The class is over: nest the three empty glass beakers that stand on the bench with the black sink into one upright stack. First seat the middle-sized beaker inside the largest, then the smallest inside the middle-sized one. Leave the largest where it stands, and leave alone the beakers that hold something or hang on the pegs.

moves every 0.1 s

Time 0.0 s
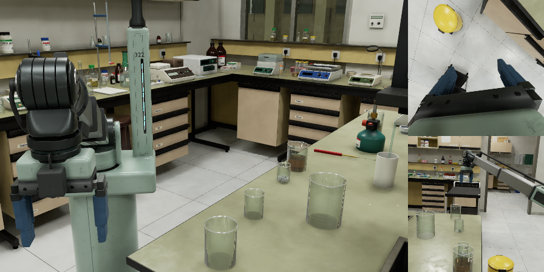C517 R449574378500600500599500512094e444526401

R500500500500500500460
R504502504500500500460
R510504511500500500460
R519507520500500500460
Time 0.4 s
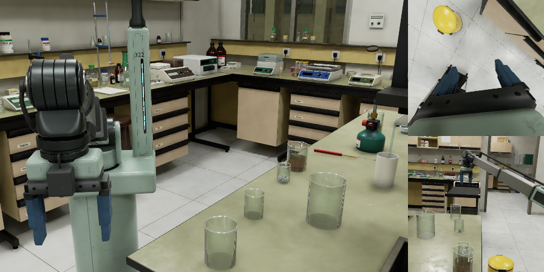C517 R452576381500600500599500512079e445526403

R528509528500500500460
R534511534500500500460
R535512536500500500460
R536513537500500500463
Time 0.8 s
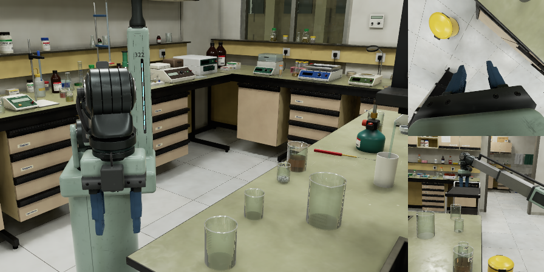C517 R466581396500600500599500512043e457531416

R535512536
R536512537
R536512537
R535512537
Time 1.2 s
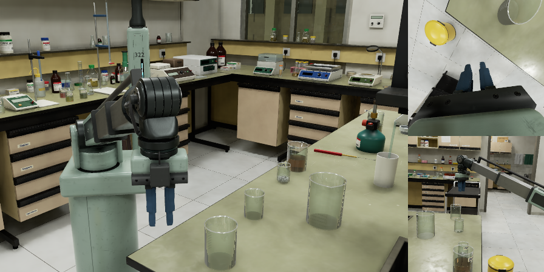C517 R481586412500600500599501512020e471536432

R535512536
R536512537
R537512537
R534511535
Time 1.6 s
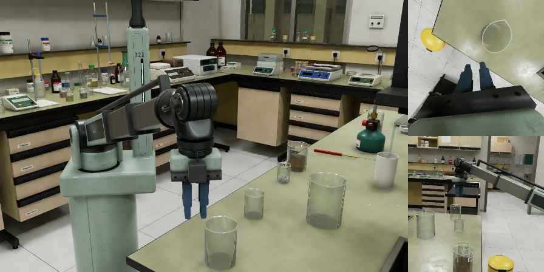C517 R497591428500600500599501512020e484541447

R534511534
R526510527
R519507519
R511504512
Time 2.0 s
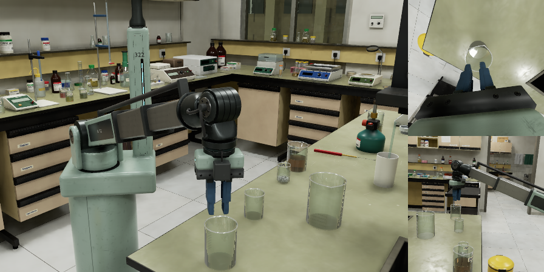C517 R507595438500600500599500512020e494545458

R506502506
R503501503
R502501502
R501500501
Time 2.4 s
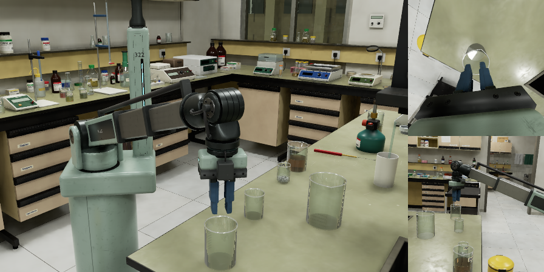C517 R509595440500600500599500512020e495545459

hold
hold
R500502500
R500508498
R499516497
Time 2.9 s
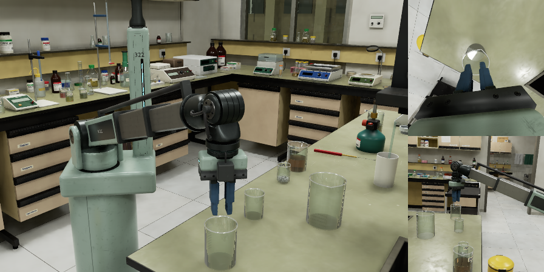C517 R509597439500600500599500512020e495547459

R499521498
R500521499
R500517500
R500513500500500500524
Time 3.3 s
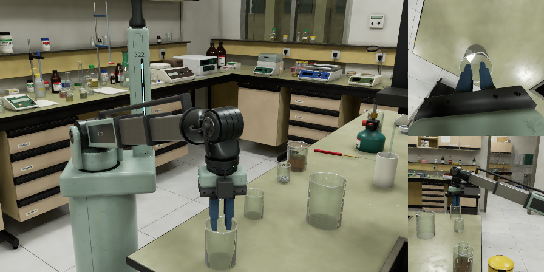C517 R508605439500600500599500512020e495554459

R500508500
R501504500
R500501500
R500501500
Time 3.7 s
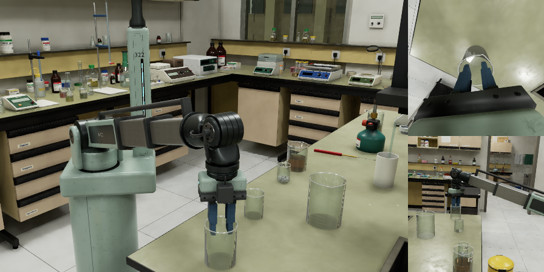C517 R508607439500600500599500512030e495556459

hold
hold
hold
hold
R500493500
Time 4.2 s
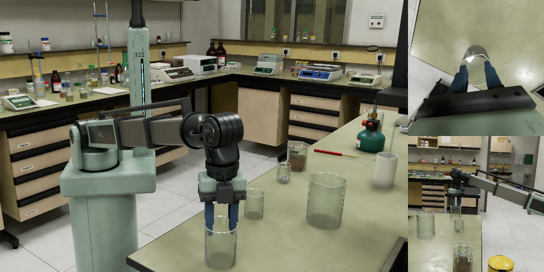C517 R508607439500600500599500512039e495556459

R502484501
R509474506
R518467511
R527466516
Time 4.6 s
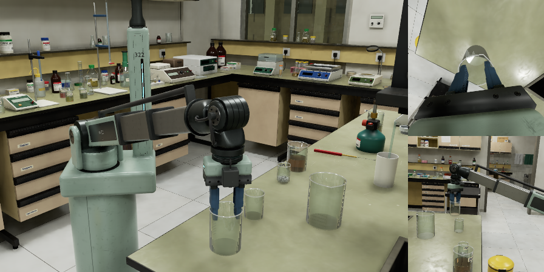C517 R512597441500600500599500512039e499547461

R533467520
R536471523
R539473524
R540477524
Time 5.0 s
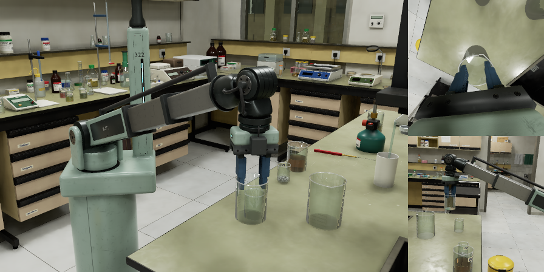C517 R528584451500600500599500512039e513535469

R540479525
R542480526
R541482526
R543484527
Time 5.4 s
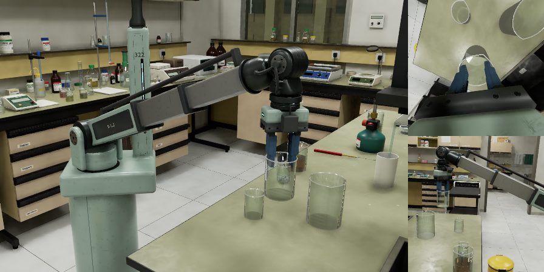C517 R545576462500600500599500512039e529528478

R543486527
R544489527
R545491527
R542495525
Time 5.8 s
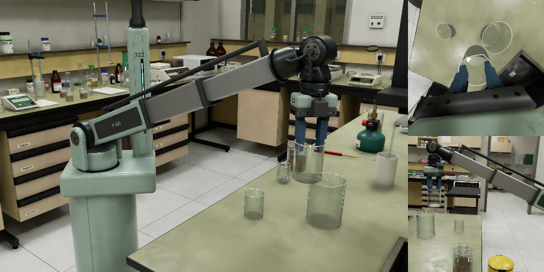C517 R564571474500600500599501512039e546523488

R537498523
R528500517
R518502511
R510502506
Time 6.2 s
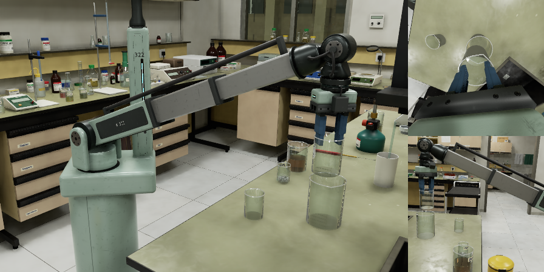C517 R577571481500600500599500512039e558523494

R506501504
R503500502
R502500501
hold
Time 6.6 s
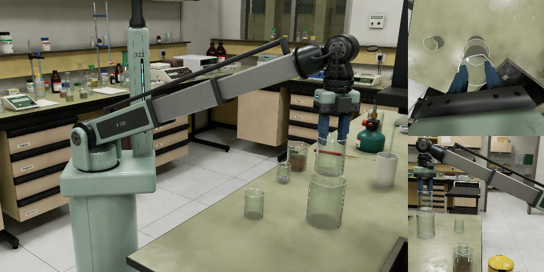C517 R579571482500600500599500512039e559523495

R500500500
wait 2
R500509501
R500518503
R500526502
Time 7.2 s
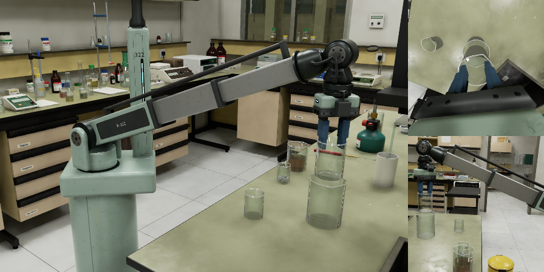C517 R579575483500600500599500512039e559526496

R499529501
R499533500
R500535500
R500535500
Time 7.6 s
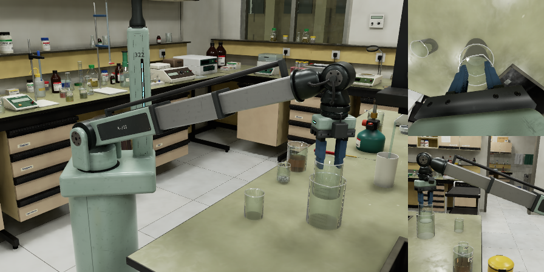C517 R578589483500600500599500512039e559539496

R500535500
R500531500
R500528500
R500520500
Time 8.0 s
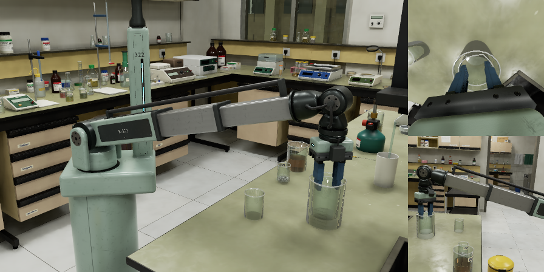C517 R578603483500600500599500512039e559552497

R500512500
R500506500
R500503500
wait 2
R500501500500500500490
hold
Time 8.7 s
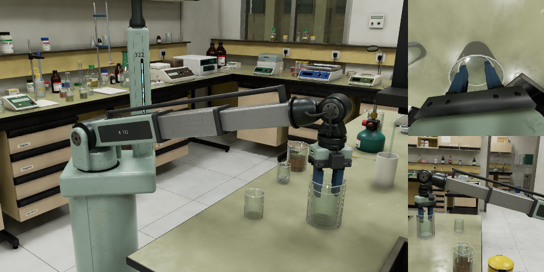C517 R578606483500600500599500512039e558555497

hold
hold
R500500500500500500496
R500500500
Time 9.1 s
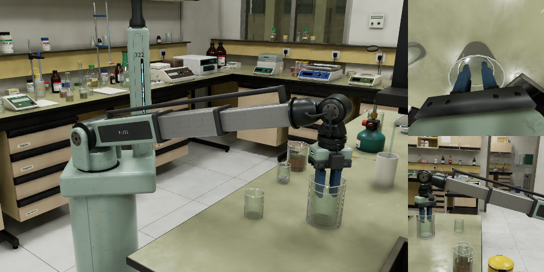C517 R578607483500600500599500512027e558555497

hold
hold
R500491500500500500479
R500480500
R500466500
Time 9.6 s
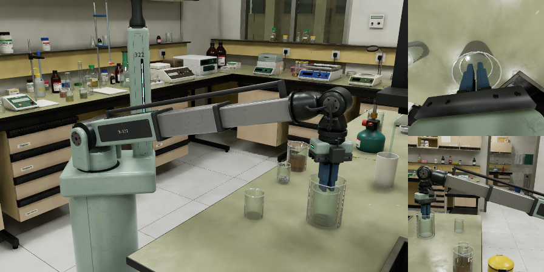C517 R578601483500600500599500512005e558551497

R499459500
R493460501
R486469502
R474485504
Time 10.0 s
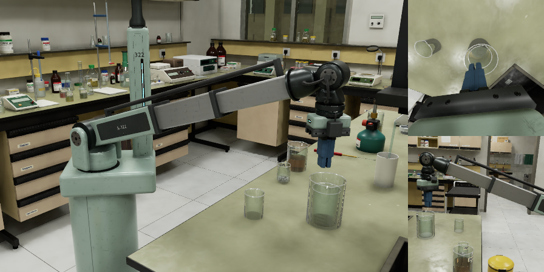C517 R574585484500600500599500512003e556537497

R464500506
R456510507
R453517507
R452521507
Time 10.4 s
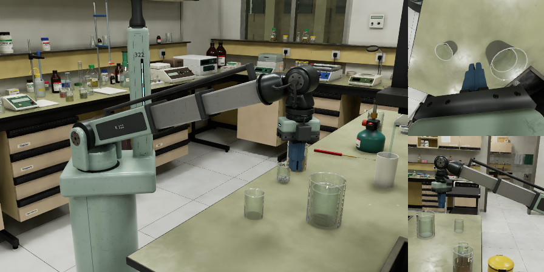C517 R555591486500600500599500512003e539540500

R454521508
R457520506
R461518505
R470514505
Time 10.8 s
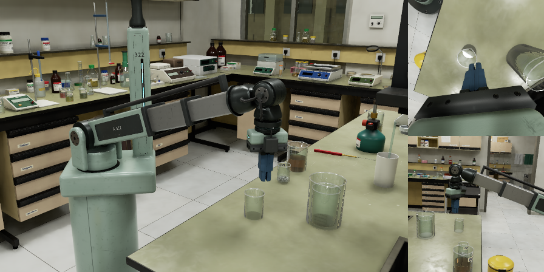C517 R537599489500600500599500512003e521548504

R481509503
R490505501
R495503501
R497502501
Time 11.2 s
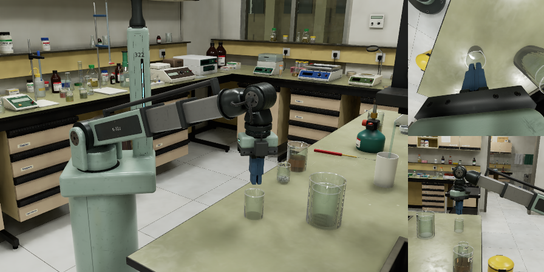C517 R533601490500600500599500512003e515551505

hold
hold
R500500500
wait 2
R500508501
R501516502
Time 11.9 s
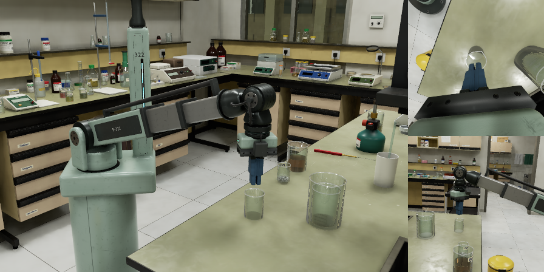C517 R533602490500600500599500512003e515552505

R501521502
R501521501
R500518501
R500513501500500500522
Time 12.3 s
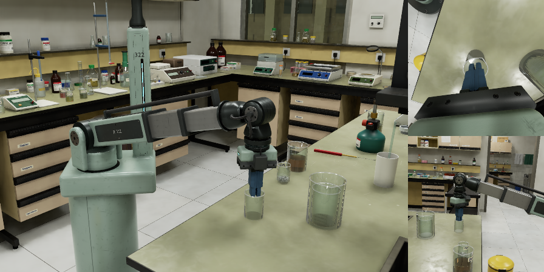C517 R533611491500600500599500512003e515560506

R500507500
R500504499
hold
hold
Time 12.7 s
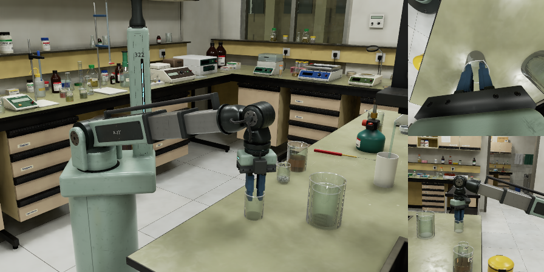C517 R533613491500600500599500512018e515562506

hold
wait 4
R500492500
R501482500
R504468500
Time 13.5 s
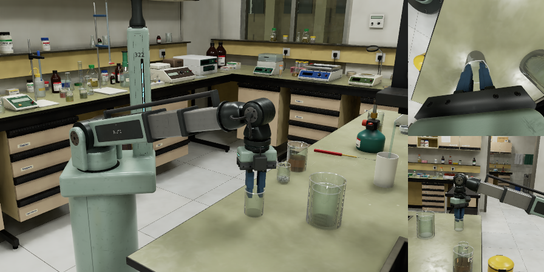C517 R533609491500600500599500512018e515559506

R509458499
R517453497
R524453496
R533457495
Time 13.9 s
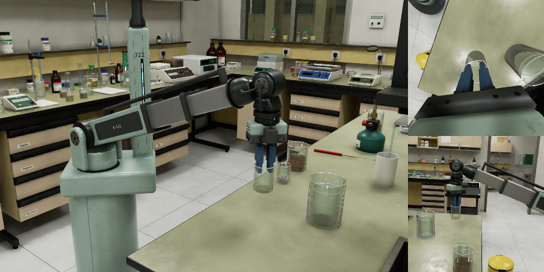C517 R540590490500600500599500512018e522541504

R540464493
R546471492
R549479492
R551486491
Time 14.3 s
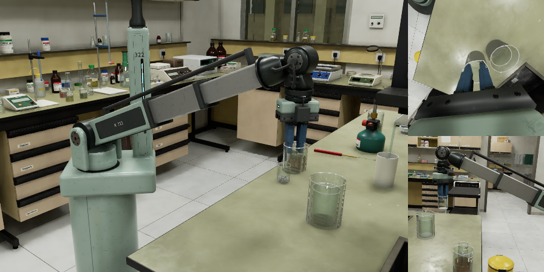C517 R559577486500600500599500512018e541529500

R548494492
R538500494
R527503496
R515504498
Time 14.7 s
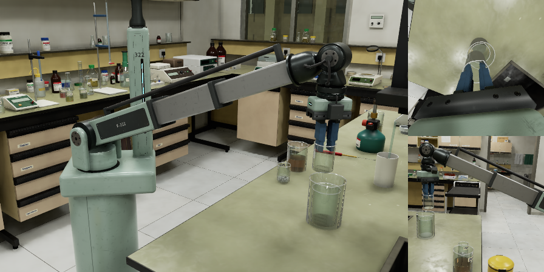C517 R576576484499600500599501512018e557527497

R508503499
R503501499
R502500499
hold
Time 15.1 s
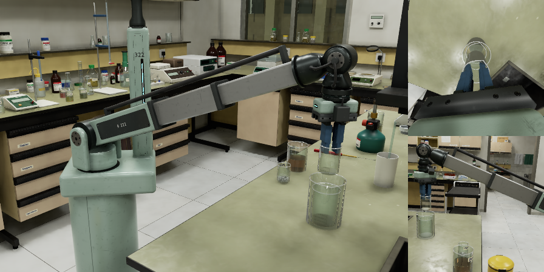C517 R579577483500600500599500512018e559528496

hold
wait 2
R500502500
R499509500
R499517500
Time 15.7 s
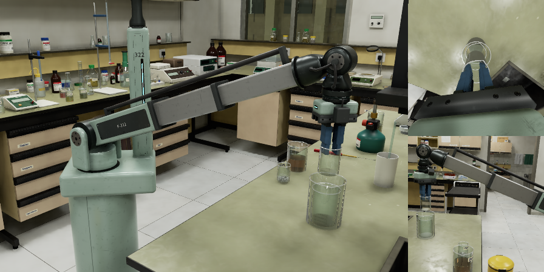C517 R578578483500600500599500512018e559529496

R499524500
R500529500
R500533500
R500533500
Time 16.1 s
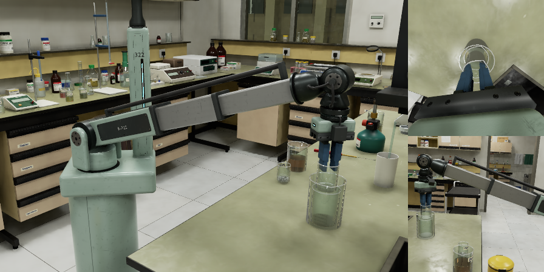C517 R578591483500600500599500512018e559541497

R500534500
R500534500
R500532500
R500526500
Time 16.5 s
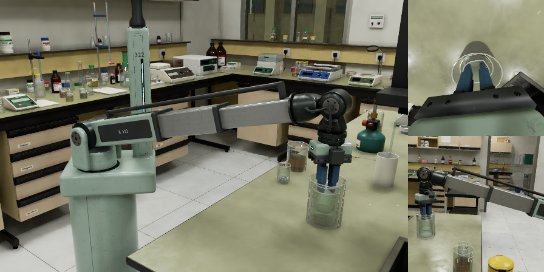C517 R578605483500600500599500512018e558554497

R500518500
R500511500
R500506500
R500504500
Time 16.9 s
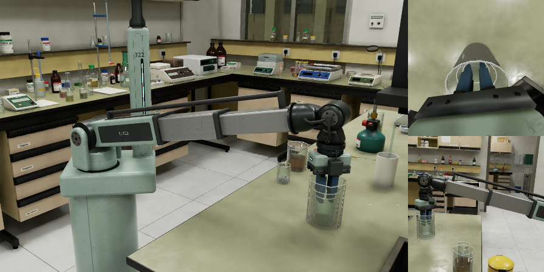C517 R578611483500600500599500512018e558559497

hold
hold
hold
R500501500500500500491
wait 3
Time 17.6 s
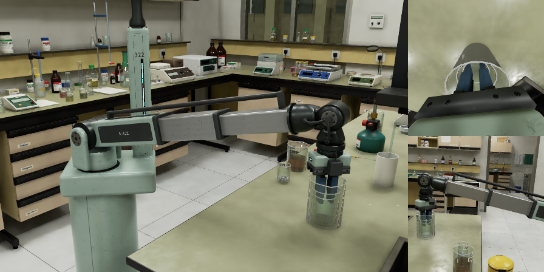C517 R578611483500600500599500512014e558559497

hold
hold
R500496500
R500488500
